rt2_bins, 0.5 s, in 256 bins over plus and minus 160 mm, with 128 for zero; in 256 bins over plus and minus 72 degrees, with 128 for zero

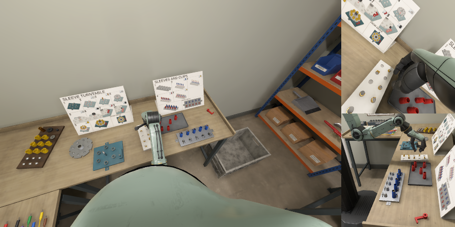R 631 -15 104, 0 1 -100, 99 11 0, 20, tips 20 37 149, 31 75 150, 8 76 150, -13 49 79. Base. Head -17 52. Camera 102 -22 884, 59 -18 -79, -29 -96 0

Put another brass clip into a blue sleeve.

0 134 166 97 127 129 130 222 128 129 128 128 127 128 128 126 128 128 128 129 128 128 128 128 128
